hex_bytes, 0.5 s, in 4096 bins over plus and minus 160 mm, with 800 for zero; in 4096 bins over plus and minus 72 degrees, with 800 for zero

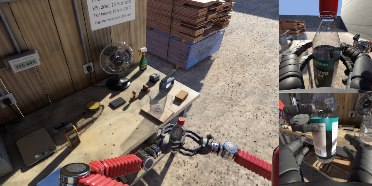R 240 816 574, -96 0 27, 27 1 96, 98, tips 18 -57 146, 18 56 147, -18 57 147, -18 -57 147. L 201 753 580, 75 0 66, 66 1 -75, 66, tips 18 43 146, 18 -39 146, -18 -39 146, -18 42 146. Camera 1822, 0 64 77, 100 0 0

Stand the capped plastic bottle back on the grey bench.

8067FD3CB80080080037B8008008008008008008008008008008008008625AD6DF8CA7FD7FE98E800800800800800800800800800800800800
